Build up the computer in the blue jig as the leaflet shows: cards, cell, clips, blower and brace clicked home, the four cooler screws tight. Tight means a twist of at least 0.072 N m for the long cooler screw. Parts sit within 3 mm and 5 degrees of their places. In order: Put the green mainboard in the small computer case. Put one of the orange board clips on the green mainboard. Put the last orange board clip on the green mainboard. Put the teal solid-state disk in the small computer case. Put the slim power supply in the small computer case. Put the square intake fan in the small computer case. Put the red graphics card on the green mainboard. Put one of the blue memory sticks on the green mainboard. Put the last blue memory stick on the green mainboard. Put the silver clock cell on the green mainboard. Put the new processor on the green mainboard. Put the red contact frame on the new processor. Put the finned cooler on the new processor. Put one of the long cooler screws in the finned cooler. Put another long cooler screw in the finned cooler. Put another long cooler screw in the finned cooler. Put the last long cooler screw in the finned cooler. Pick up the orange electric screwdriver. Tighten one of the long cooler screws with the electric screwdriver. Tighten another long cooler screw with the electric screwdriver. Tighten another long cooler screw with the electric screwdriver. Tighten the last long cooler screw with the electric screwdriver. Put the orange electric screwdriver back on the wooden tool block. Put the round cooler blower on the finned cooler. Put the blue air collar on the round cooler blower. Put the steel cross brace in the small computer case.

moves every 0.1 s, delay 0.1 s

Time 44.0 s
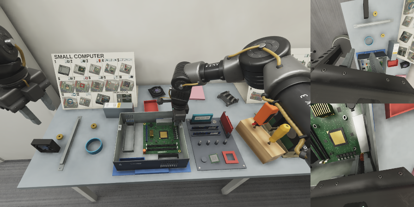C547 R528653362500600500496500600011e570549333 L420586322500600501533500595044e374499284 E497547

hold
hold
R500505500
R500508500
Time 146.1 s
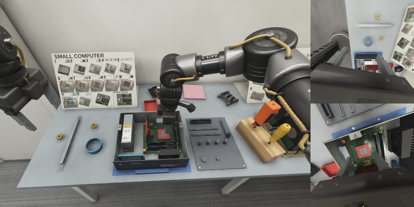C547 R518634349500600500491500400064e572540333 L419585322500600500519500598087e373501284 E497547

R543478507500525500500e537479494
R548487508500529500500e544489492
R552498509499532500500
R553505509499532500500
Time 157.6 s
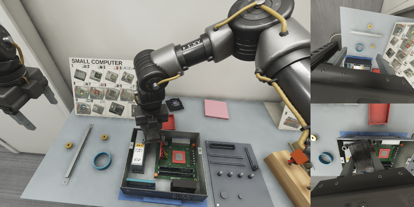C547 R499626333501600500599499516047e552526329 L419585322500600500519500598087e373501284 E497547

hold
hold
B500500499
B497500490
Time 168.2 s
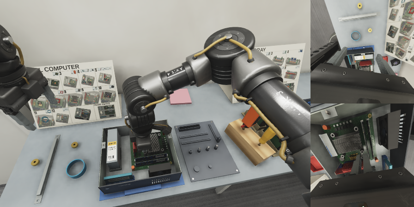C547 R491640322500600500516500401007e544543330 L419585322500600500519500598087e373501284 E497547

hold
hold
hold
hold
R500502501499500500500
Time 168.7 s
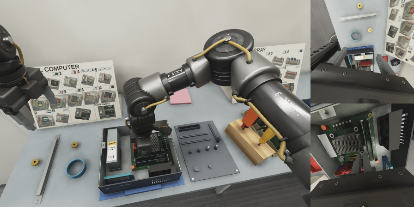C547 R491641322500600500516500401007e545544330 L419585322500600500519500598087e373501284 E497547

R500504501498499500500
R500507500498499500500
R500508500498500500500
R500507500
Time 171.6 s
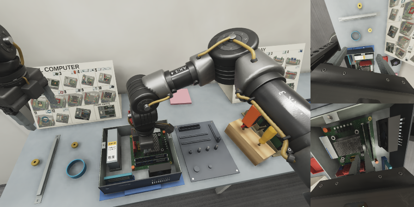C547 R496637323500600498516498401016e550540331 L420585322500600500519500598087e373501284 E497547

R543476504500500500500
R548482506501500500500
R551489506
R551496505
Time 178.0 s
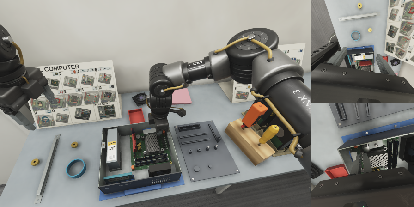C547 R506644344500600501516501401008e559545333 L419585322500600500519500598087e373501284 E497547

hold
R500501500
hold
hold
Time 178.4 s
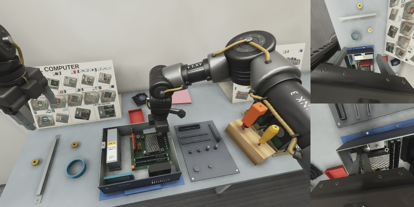C547 R506645344500600501516501401008e559546333 L419585322500600500519500598087e373501284 E497547

R501503499
R501506499
R500507500
R500506500
R500504500
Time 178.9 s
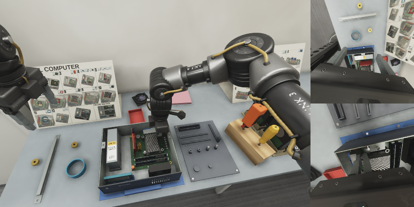C547 R506647344500600501517501401008e559548333 L419585322500600500519500598087e373501284 E497547

hold
hold
R500500500500501500507
hold
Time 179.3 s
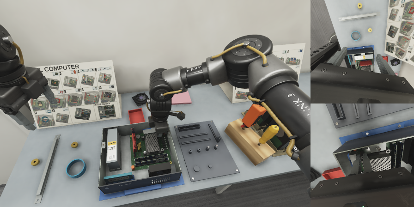C547 R506648344500600501516501401008e559548333 L419585322500600500519500598087e373501284 E497547

hold
hold
R500498500
R500495500
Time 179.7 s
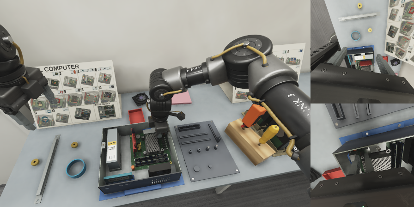C547 R506648343500600501516501401015e559548333 L419585322500600500519500598087e373501284 E497547

R501487500
R501475500
R505466499500501500505
R512461497500503500500e516469498
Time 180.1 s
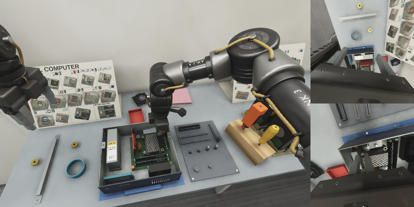C547 R507641343500600501516501401015e560544333 L419585322500600500519500598087e373501284 E497547

R522466494500506500500
R532476491499509500500
R541488490499511500500
R548498489499513500500
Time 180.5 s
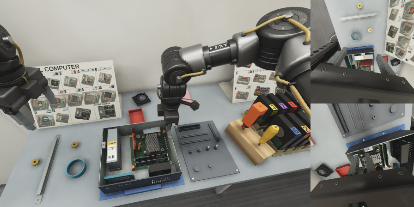C547 R520628340500600501503501400020e575533331 L419585322500600500519500598087e373501284 E497547

R550506488499513500500
R550510487499513500500e546505491
R549513486499514499500e546505489
R549515487500514500500
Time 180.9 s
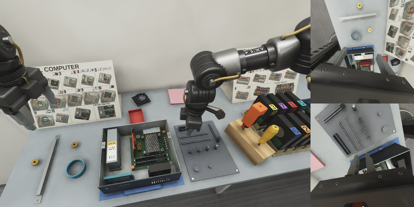C547 R538631335499600501486500401020e590535329 L419585322500600500519500598087e372501284 E497547

R546519488500513500500
R543521489499512500500
R533524492499509499500
R520526495500505499500
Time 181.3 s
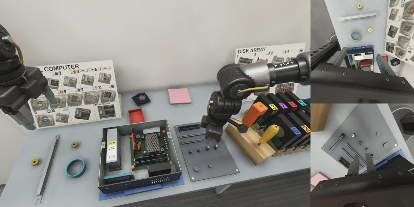C547 R557639330499600500467500405020e609540322 L419585322500600500519500598087e372501284 E497547

R509522498
R502514499500501500500
R500507500
hold
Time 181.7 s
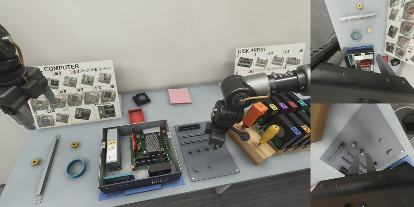C547 R561647329500600500464500407020e613548320 L419585322500600500519500598087e373501284 E497547

hold
hold
hold
R499502500
R499505500e496500502
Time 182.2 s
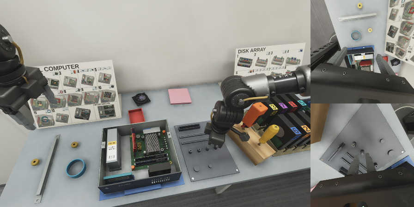C547 R561647329500600500464500407020e613548321 L419585322500600500519500598087e373501284 E497547

R500510500
R499512500500499500500
R500511500
R500507500
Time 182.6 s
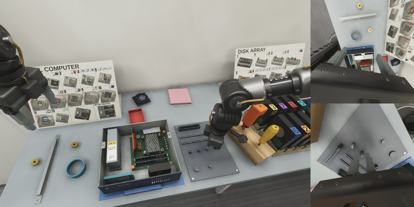C547 R561651329500600500465500406020e612550321 L419585322500600500519500598087e373501284 E497547

hold
R500501500
R500500500500500500487
hold
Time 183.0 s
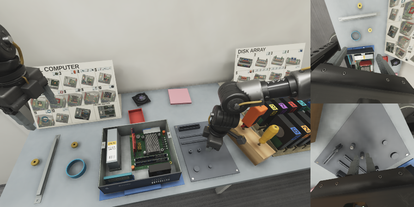C547 R561653330500600500465500406020e612551321 L419585322500600500519500598087e373501284 E497547

hold
hold
R500500500500500500497
hold
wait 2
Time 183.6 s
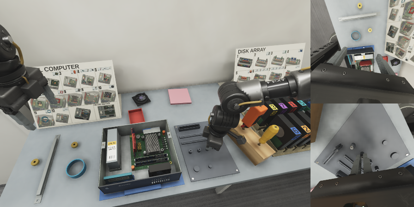C547 R561653329500600500465500406008e612551321 L419585322500600500519500598087e373501284 E497547

R500496500
R499491500
R497480500
R494470499500498500500
R483464498500495500500
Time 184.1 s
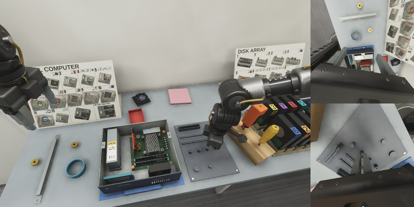C547 R560647329500600500465500406008e612546321 L419585322500600500519500598087e372501284 E497547

R471463497500492500500
R462463496500489500500e465470512
R456465496500487500500
R452472496500486500500
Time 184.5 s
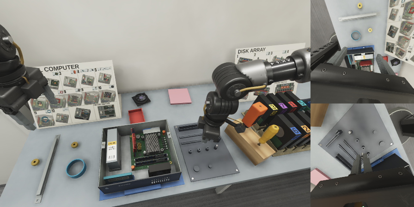C547 R547631328500600500478500402008e599534326 L419585322500600500519500598087e372501284 E497547

R449480495500485500500
R447491495500484500500
R446502495499484500500e444500509
R450516495499486500500
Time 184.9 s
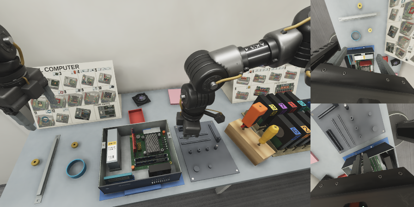C547 R528624327500600500497500400008e583531330 L419585322500600500519500598087e373501284 E497547

R459525496500488500500
R473533497501492501500
R487534499501496501500
R497525499
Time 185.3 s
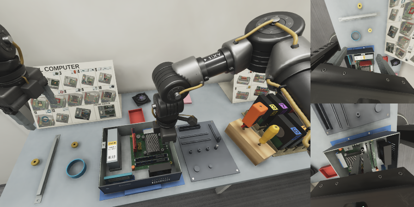C547 R510636325500600500516500401008e563541333 L420585322500600500519500598087e373501284 E497547

R500514500
R500505500500500500500
hold
hold
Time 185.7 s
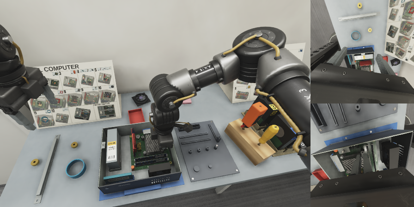C547 R509641325500600500516500401008e562544333 L419585322500600500519500598087e372501284 E497547

R501500500
hold
hold
hold
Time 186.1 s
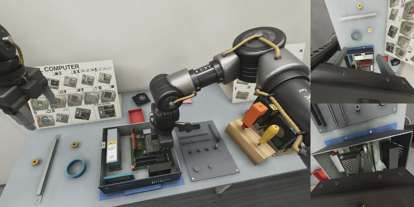C547 R509641325500600500516500401008e562544333 L419585322500600500519500598087e372501284 E497547

hold
R500502500499500500500
R501504500498501500500
R501506500498501500500
R500507500
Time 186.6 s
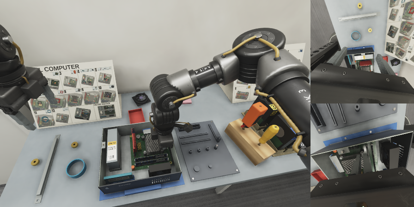C547 R510642325500600498516498401008e563545333 L419585322500600500519500598087e373501284 E497547

R500507500
R500506500
hold
R501501499
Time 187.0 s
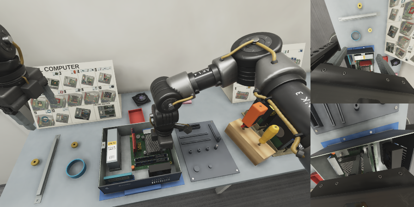C547 R509645325500600498515498401008e562547333 L419585322500600500519500598087e373501284 E497547

hold
hold
R500503500
R500506500
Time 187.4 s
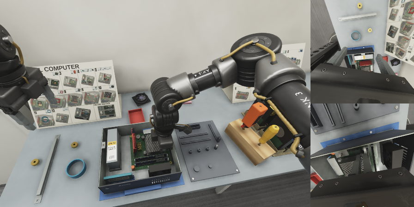C547 R510645325500600498516498401008e563547333 L419585322500600500519500598087e373501284 E497547

R500507500
R500507500
Re498500501
R501502500
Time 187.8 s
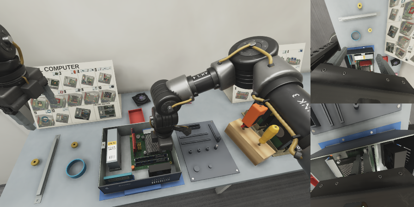C547 R509648325500600498516498401008e562549333 L419585322500600500519500598087e373501284 E497547

hold
hold
R501502500500500500507
hold
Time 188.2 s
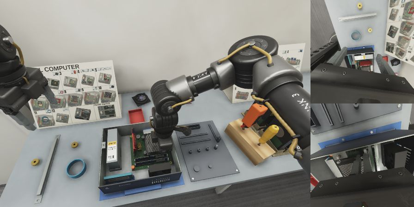C547 R509648325500600498516498401008e562549333 L419585322500600500519500598087e373501284 E497547

hold
hold
hold
R500496499
R500490500
